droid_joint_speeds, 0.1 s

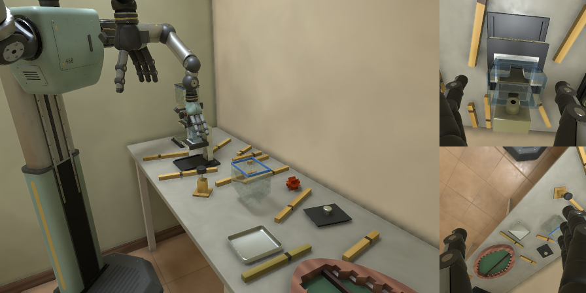R joints 143 33 -124 118 -69 38 79, 453 -173 1302, 0 0 -100, 0 100 0, 126, tips 0 -75 145, 23 74 147, 0 74 147, -23 74 147. L joints 89 73 -119 115 -62 -12 85, 391 386 963, 1 -1 -100, -72 70 -2, 124, tips 0 71 146, 23 -97 134, 0 -71 148, -23 -95 135. Torso joints 907. Base. Camera 926 -919 1441, -28 88 -38, 96 28 -4

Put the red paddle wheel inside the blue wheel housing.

[0.00, 0.00, 0.00, 0.00, 0.00, 0.00, 0.00, 0.00, 0.000, 0.000, 0.000, 0.000, 0.000, 0.000, 0.000, 0.000, 0.000, 0.000, 0.000, 0.000, 0.00, 0.00, 0.00, 0.00, 0.00, 0.00, 0.00, 0.00, 0.000, 0.018, -0.008, 0.000, 0.000, 0.000, 0.000, 0.000, 0.000, 0.000, -0.016, -0.014, 0.000, 0.000, 0.000, 0.00]
